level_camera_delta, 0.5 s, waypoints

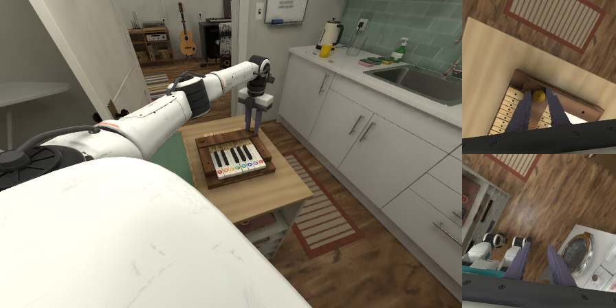R 372 271 -138, 0 100 1, 66 0 -75, 40. L 93 446 615, 0 100 0, 79 0 -62, 32. Base. Head 48 44. Camera 1346, 0 70 72, 100 0 0

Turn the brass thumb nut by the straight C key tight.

R500500500 L500500500500379500500 B500500500
